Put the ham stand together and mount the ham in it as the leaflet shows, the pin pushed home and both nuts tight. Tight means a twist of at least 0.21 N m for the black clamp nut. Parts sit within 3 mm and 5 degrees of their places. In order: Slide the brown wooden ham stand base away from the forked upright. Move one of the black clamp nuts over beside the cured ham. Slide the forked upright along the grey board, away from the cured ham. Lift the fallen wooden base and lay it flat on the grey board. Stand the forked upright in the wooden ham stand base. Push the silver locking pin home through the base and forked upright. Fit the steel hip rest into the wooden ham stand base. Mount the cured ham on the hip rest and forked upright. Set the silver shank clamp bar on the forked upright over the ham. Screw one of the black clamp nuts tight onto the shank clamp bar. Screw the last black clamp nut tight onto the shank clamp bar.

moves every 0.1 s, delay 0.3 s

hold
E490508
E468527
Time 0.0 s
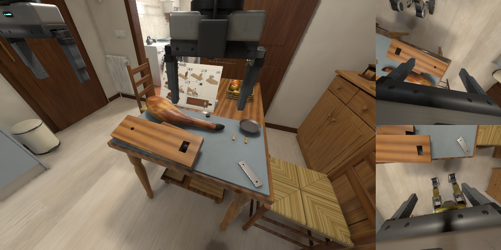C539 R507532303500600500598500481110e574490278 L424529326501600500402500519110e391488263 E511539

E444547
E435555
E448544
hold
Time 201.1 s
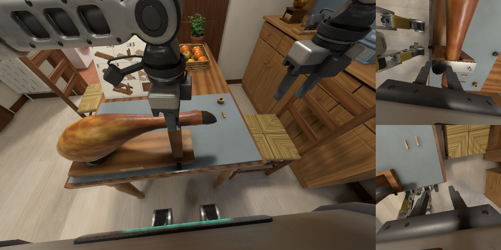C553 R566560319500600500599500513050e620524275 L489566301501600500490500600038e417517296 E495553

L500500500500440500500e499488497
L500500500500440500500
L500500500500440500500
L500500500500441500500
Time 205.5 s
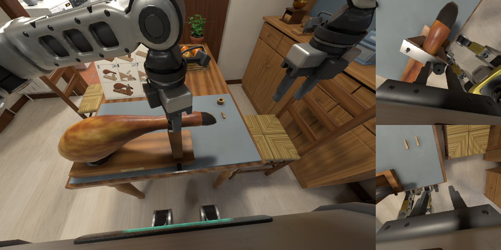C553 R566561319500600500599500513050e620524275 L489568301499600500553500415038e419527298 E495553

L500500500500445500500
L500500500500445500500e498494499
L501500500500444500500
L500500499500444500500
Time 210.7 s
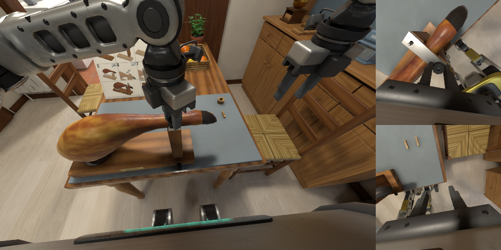C553 R566560319500600500599500513050e620524275 L489567301499600500554500416027e419526298 E495553

L499500500
hold
L499500500500499500512
L499500500500494500500e499492499
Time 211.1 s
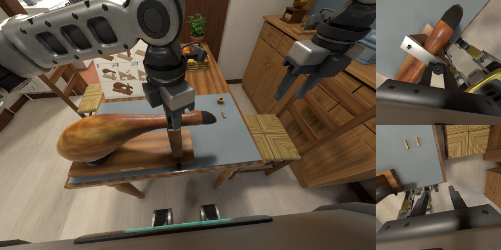C553 R566560319500600500599500513050e620524275 L489567301500600499555500416026e419527298 E495553

L499500499500487500500e498485498
L500500499500475500500e498485498
L500500500500462500500
L500500500500454500500
L500500500500452500500
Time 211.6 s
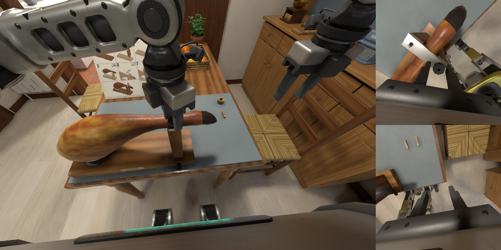C553 R566560319500600500599500513050e620524275 L489567301499600499562500422038e418523297 E495553

L500499500500452500500e499491498
L500500500500452500500
L500500500500452500500
L500500500500452500500
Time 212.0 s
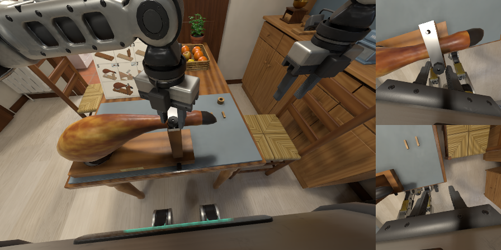C553 R566560319500600500599500513050e620524275 L489567300500600499597500474038e417521297 E495553

L500500500500466500500
L500500500500486500500
hold
hold
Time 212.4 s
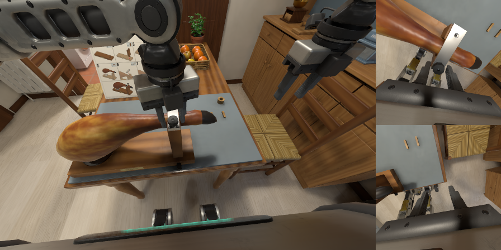C553 R566559319500600500599500513050e620524275 L489566300500600499590500545038e417517296 E495553

L500500500500507500462
L500500500500516500500
L500500500500529500500
L500500500500541500500e502502501
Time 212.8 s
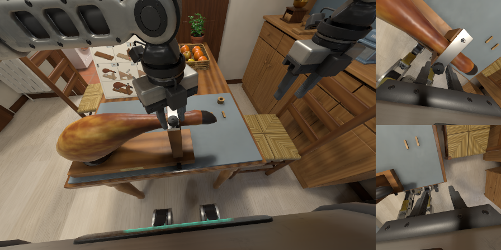C553 R566559319500600500599500513050e620524275 L489566300501600499583500555038e417517296 E495553

L500500500500497500500
hold
hold
hold
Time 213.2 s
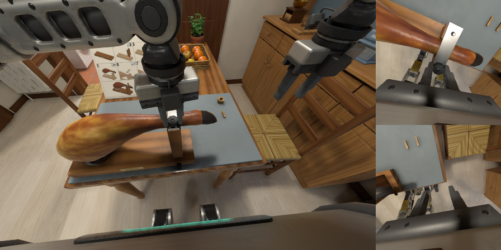C553 R566560319500600500599500513050e620524275 L489566301500600499598500518025e417519296 E495553

hold
L500500499500509500500
L500500499500518501500
L501500499500516501500
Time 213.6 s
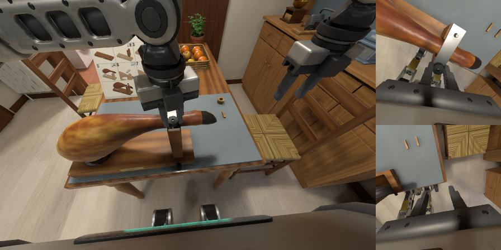C553 R566560319500600500599500513050e620524275 L489567301501600499593500536025e417518296 E495553

hold
L501500500500503500500
hold
hold
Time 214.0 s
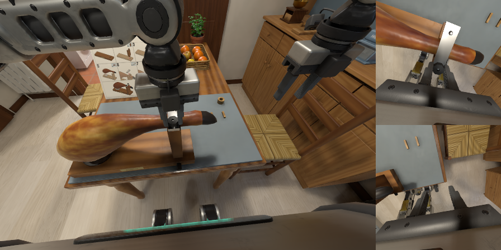C553 R566560319500600500599500513050e620524275 L489567300500600499598500520025e417519297 E495553

L501500500500507500500
L501500500500512500500
L501500500500510500500
hold
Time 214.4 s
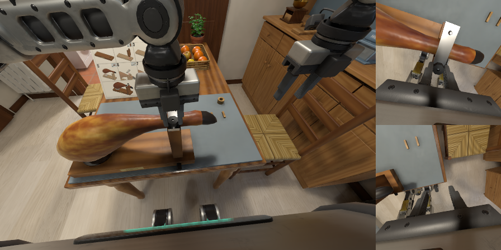C553 R566560319500600500599500513050e620524275 L489567301500600499598500518025e417519297 E495553

L501500500500503500500
hold
hold
L501500500500502500519
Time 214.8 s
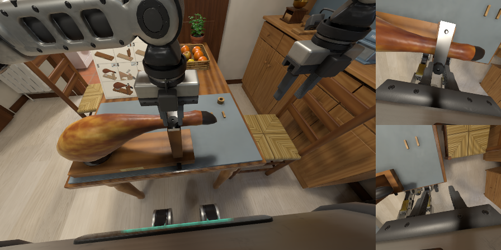C553 R566560319500600500599500513050e620524275 L489567300500600499600500509025e418519297 E495553

hold
hold
hold
L499500500
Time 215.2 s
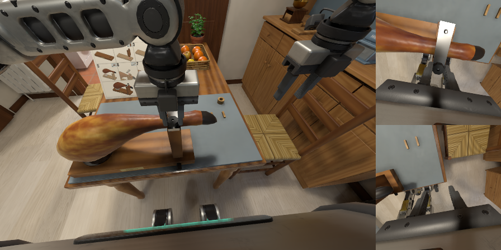C553 R566560319500600500599500513050e620524275 L489567300500600499600500507042e418519297 E495553

hold
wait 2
L499489500
L494480500
L475482501
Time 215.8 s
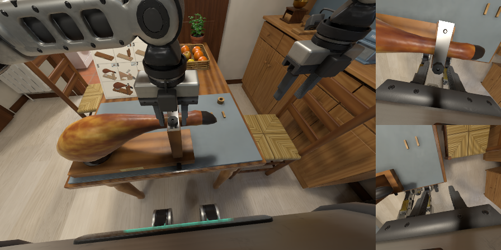C553 R566560319500600500599500513050e620524275 L489567300500600499600500506044e418519297 E495553

L454490502
L440496503
L436500503
L435501503e447508457
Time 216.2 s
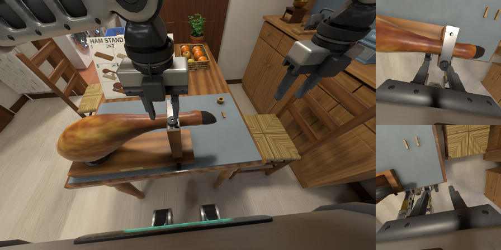C553 R566560319500600500599500513050e620524275 L482560301500600500600500506044e413517295 E495553

L435501503
L435500502
L436500502
L438500503
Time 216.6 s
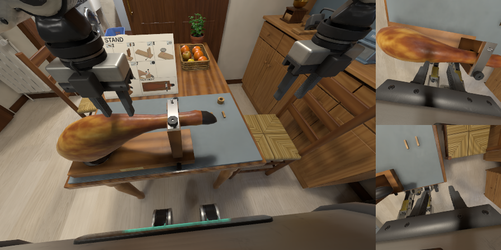C553 R566560319500600500599500513050e620524275 L454559302500600500600500506044e390520279 E495553

L443501503
L457501502
L473500501
L488500501
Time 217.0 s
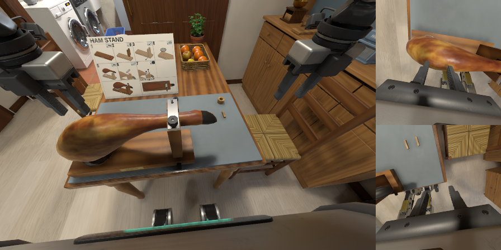C553 R566559319500600500599500513050e620524275 L426560302500600500600500506044e376524258 E495553

hold
hold
hold
hold
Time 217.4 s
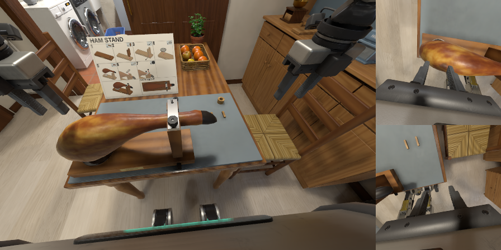C553 R566559319500600500599500513050e620524275 L416560303500600500600500506044e373526249 E495553

B500500501
B502500508
B505500522
R499500501 L499500500 B508500539
B510501553
B512501562
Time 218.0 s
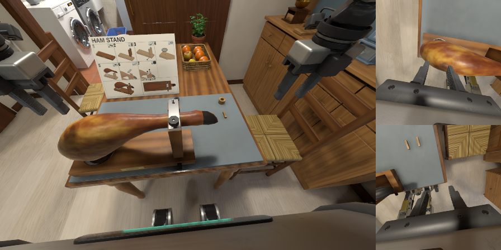C553 R566559319500600500599500513050e620524274 L416560303499600500600501506044e373526250 E495553

R499500500 B514501568
B515501570
L499500500 B514501567
B512500560
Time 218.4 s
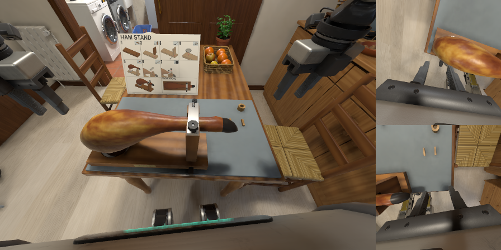C553 R565559319500600500599500513050e621524271 L416560302500600500600500506044e373526252 E495553

L500500499 B510500550
B507500537
L501500500 B504500522
R501500499 L501500500
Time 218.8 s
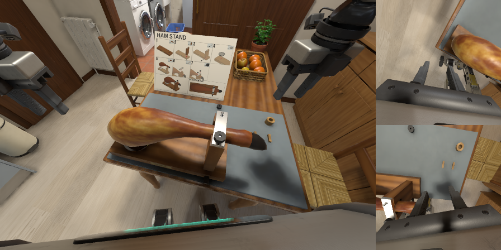C553 R565559319500600500599500513050e621524272 L416560302500600500600500506044e373526251 E495553

R502500499
L501500501
hold
hold
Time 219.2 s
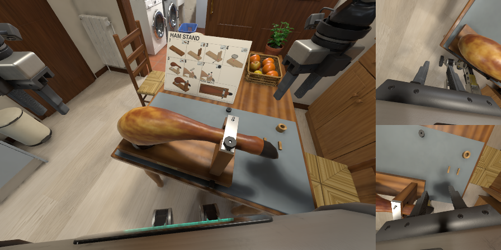C553 R566560319500600500599500513050e620524275 L416560302500600500600500506044e373526249 E495553

hold
R498506505500497500500
R496513512500492500500
R493524523500486500500
R490534532500481500500
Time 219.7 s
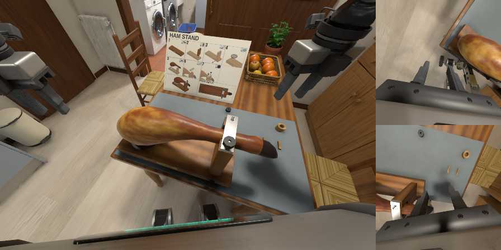C553 R566559319500600500599500513050e620524275 L416560303500600500600500506044e373526249 E495553

R488541538500477500500
R487544540500474500494
R487545541501474500500
R487545542501474500500e475512527
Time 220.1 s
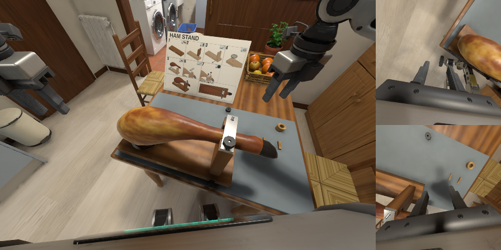C553 R563569328500600500595500532050e616527281 L416560303500600500600501506044e373526249 E495553

R487544542501474500500
R487543542501474500500
R488542539500476500500
R489538536501478500500
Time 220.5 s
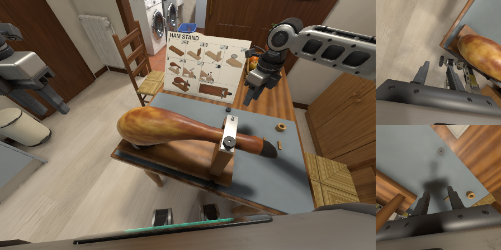C553 R557589345500600499576500565044e606533293 L416560303499600500600501506044e373526249 E495553

R491528526501483500500
R494518516501489500500
R497508508
R499502503
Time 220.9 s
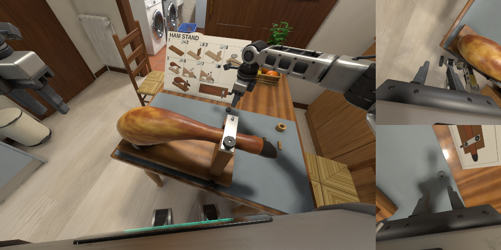C553 R551606362500600499548501588044e591540303 L416560303499600500600501506044e373526249 E495553

hold
hold
R500506500500504500500
R500512500500508500500
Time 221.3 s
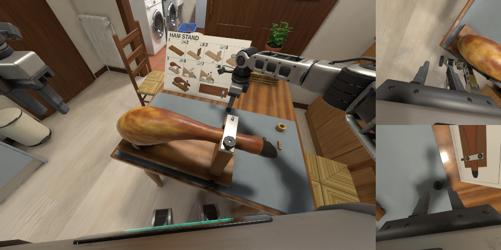C553 R550611366500600500539500592044e586543306 L416560303500600500600500506044e373526249 E495553

R500518500500509500500
R500519500500508500500
R500518500500505500500
R500515500
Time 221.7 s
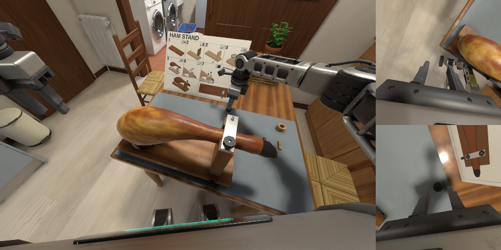C553 R550615366500600500546500589044e585544306 L416560303500600500600500506044e373526249 E495553

R500511500
R500507500
hold
hold
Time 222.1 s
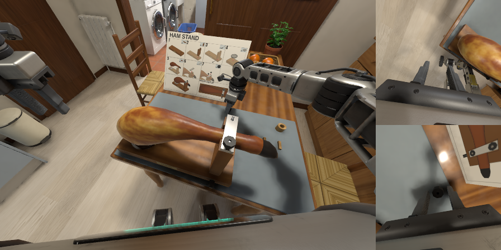C553 R550622366500600500551500586044e583548306 L416560303500600500600500506044e373526249 E495553

R500500500500500500460
R500500500500500500460
R500500500500500500474
hold
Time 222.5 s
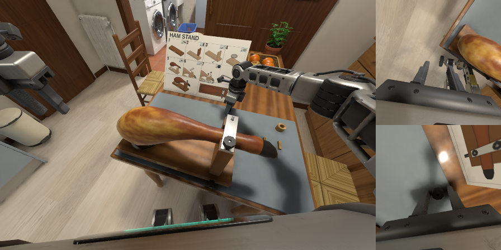C553 R550623366500600500551500586042e583549306 L416560303500600500600500506044e373526249 E495553

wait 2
R500491498
R499482495500497500500
R496472490500486500500e514483497
R493467484500474500500e517480496
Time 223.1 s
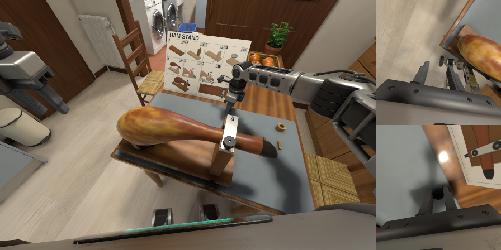C553 R550623366500600500551500586025e583549306 L416560303500600500600500506044e373526249 E495553

R492464480500466500500e518481494
R492464478499462500500e516482494
R492464479499461500500
R492466478499460500500
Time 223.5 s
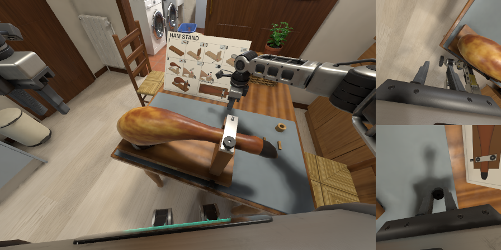C553 R547611361500600501526499597025e589542304 L416560303500600500600500506044e373526249 E495553

R491466478500460500500
R492467478500461500500
R492468478499461500500
R492469478499460500500
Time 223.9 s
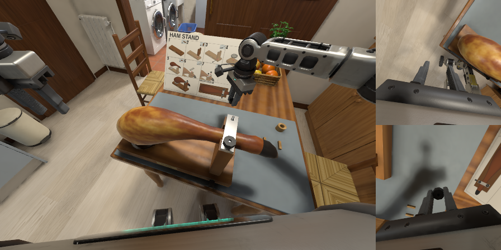C553 R544595351500600500467500594025e595535301 L416559303500600500600500506044e373526249 E495553

R492470478499460500500e505486496
R492470478500461500500e504485497 Le500497499
R491472477500461500500e503486497
R491473476499460500500
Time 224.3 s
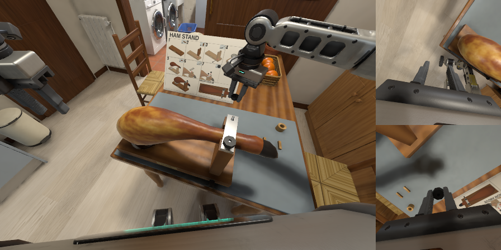C553 R541581341500600500419500559025e599530299 L416560303500600500600500506044e373526249 E495553

R491473476499460500500
R491474476500461500500
R490476475500461500500
R490478473499460500500
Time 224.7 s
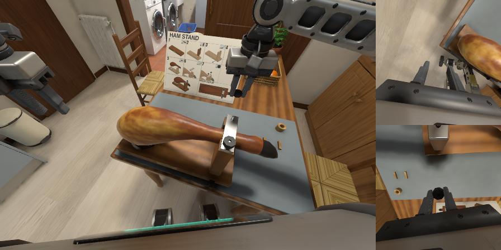C553 R537568331500600500400500503025e600524298 L416560303500600500600501506044e373526249 E495553

R489483470499460500500
R487490466499461500500e497494502
R487498464500464500500e497496502
R488504468500469500500e497500503
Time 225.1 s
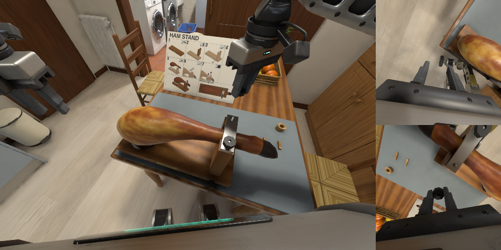C553 R533558320500600500416500446025e600521298 L416560303500600500600500506044e373526249 E495553

R493510480499482500500
R497512492499494500500
R499509499
hold
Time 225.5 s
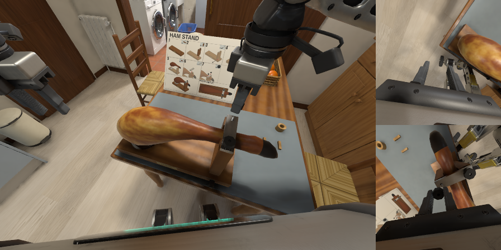C553 R528558305500600501452501412025e598520299 L416560303500600500600500506044e373526249 E495553

R500500501500500500500
hold
R500500500
R500501500
R500502499500500501500
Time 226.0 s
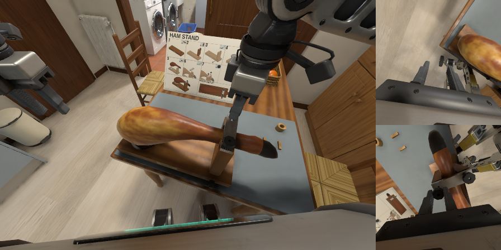C553 R528561305500600500454500411025e598521300 L416560303500600500600500506044e373526249 E495553

R500503499
R500504499
R500505500
R500505500
R500505500
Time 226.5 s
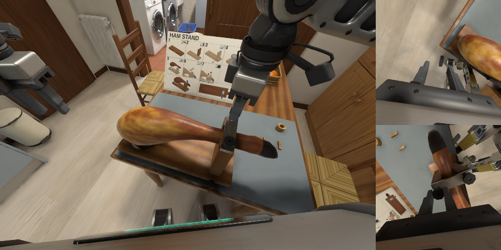C553 R528562304500600500454500411025e598522299 L416560303500600500600500506044e373526249 E495553

R500505500
R500505500
R500504500
R500503500
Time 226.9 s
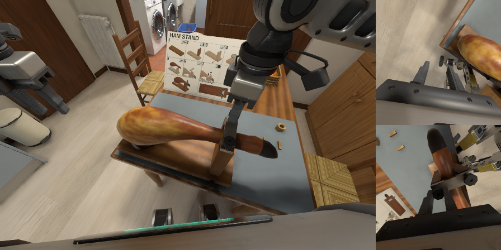C553 R528564304500600500454500411025e599523299 L416560303500600500600500506044e373526249 E495553

R500500500
hold
hold
hold
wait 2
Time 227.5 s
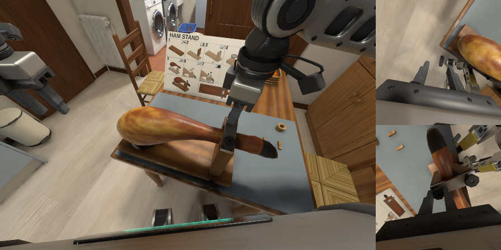C553 R528565304500600500454500411025e599524299 L416560303500600500600500506044e373526249 E495553

R500500500500507500505
R500500500500517500500
R500500500500534500500
R500500500500550500500
R500500500500558500500e502493498
R500500500500559500500
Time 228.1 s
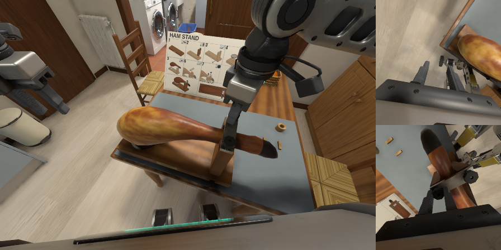C553 R528565304500600500439500421025e599524299 L416560303500600500600500506044e373526249 E495553

R500500500500559500500
R500500500500560500500
R500500500500560500500e499492499
R500500500500560500500
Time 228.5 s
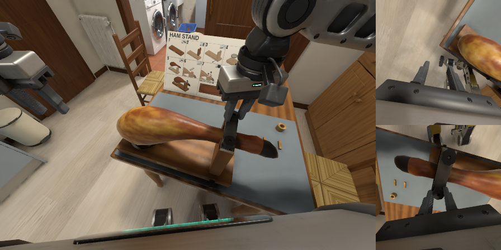C553 R528565304500600500400500494026e599521299 L416559303500600500600500506044e373526249 E495553

R500500500500560500500
R500500500500560500500e498493499
R500500500500559500500
R500500500500559500500
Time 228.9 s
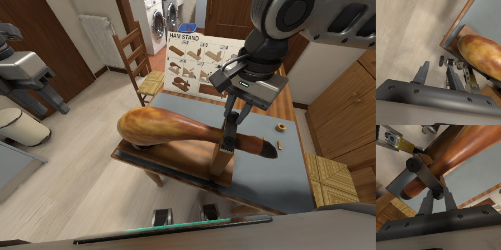C553 R528566304500600500433500575026e599519298 L416560303500600500600500506044e373526249 E495553

R500500500500560500500e501492498
R500500500500560500500
R500500500500560500500
R500500500500560500500
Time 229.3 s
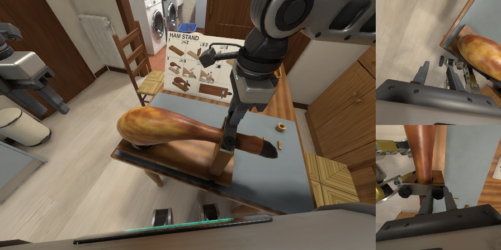C553 R528566304500600500516500599026e599517298 L416560303500600500600500506044e373526249 E495553

R500500500500559500500e500492498
R500500500500559500500
R500500500500560500500
R500500500500560500500e501492497
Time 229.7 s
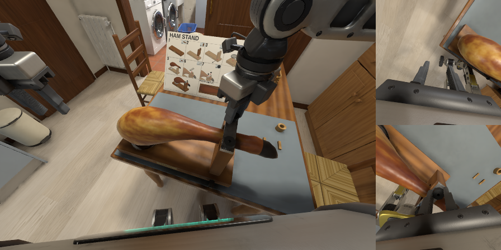C553 R528566304500600500587500549026e599514297 L416560303500600500600500506044e373526249 E495553

R500500500500560500500
R500500500500560500500
R500500500500559500500e501492497
R500500500500554500513
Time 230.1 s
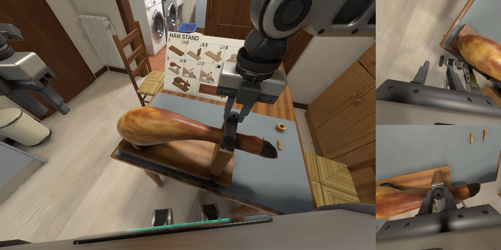C553 R528566304500600500593500463026e599510296 L416560303500600500600501506044e373526249 E495553

hold
R500500500500497500500
R500499500500468500500
R500498500500449500500
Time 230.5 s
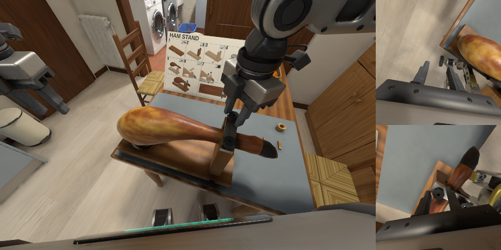C553 R528566304500600500537500407039e599507295 L416560303500600500600500506044e373526249 E495553

R500499500500442500500e501504501
R500500500500441500500
R500500500500440500500
R500500500500440500500
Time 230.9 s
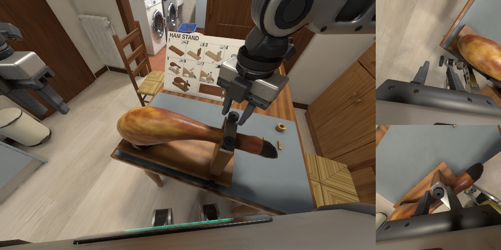C553 R528565304500600500579500439039e599509296 L416560303500600500600500506044e373526249 E495553

R500500500500441500500e500506502
R500500500500441500500
R500500500500440500500
R500500500500440500500e499506502
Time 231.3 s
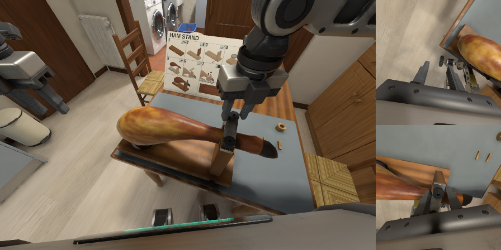C553 R528565304500600500597500523039e599512297 L416560303500600500600500506044e373526249 E495553

R500500500500440500500
R500500500500440500500
R500501500500440500500e498506502
R500500500500441500500
